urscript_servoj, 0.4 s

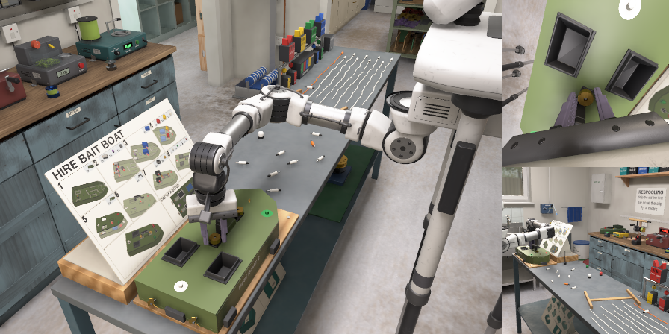R joints -1 97 -86 95 -82 93 -31, 589 404 102, 0 0 -100, 79 61 0, 32. Torso joints 630. Base. Camera 164 1028 790, 39 -74 -55, -89 -45 -2
servoj([-0.0232, 1.6991, -1.4995, 1.6528, -1.4327, 1.6315, -0.5382])
rq_move(180)
set_torso([0.630])
set_base([0.000, 0.000, 0.0000])

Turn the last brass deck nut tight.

servoj([-0.0225, 1.7012, -1.5012, 1.6519, -1.4304, 1.6296, -0.4264])
rq_move(193)
